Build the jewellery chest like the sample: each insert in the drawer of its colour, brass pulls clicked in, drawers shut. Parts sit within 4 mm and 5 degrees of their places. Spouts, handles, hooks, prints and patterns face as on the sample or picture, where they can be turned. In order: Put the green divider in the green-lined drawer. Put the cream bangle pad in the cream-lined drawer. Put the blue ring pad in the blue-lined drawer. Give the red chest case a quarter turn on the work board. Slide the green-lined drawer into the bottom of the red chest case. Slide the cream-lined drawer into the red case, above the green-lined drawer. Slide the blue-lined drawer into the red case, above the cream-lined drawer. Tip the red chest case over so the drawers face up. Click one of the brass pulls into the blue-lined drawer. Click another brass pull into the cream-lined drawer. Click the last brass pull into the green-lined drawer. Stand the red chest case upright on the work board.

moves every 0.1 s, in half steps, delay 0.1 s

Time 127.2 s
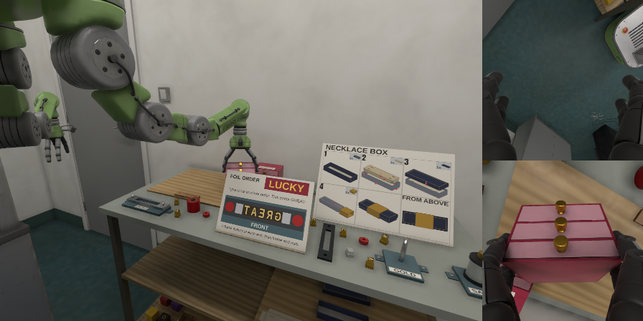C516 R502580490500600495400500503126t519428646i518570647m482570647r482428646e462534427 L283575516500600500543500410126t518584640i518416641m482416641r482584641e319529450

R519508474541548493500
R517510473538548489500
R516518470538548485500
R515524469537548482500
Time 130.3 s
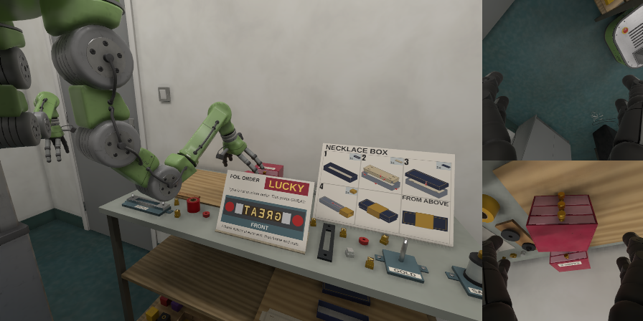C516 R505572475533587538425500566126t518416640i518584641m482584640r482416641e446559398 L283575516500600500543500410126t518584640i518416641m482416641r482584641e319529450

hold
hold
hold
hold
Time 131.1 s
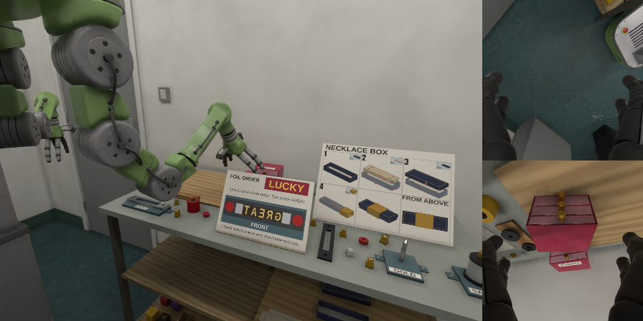C516 R505572475533587538425500566126t518416640i518584641m482584640r482416641e446559398 L283575516500600500543500410126t518584640i518416641m482416641r482584641e319529450

done
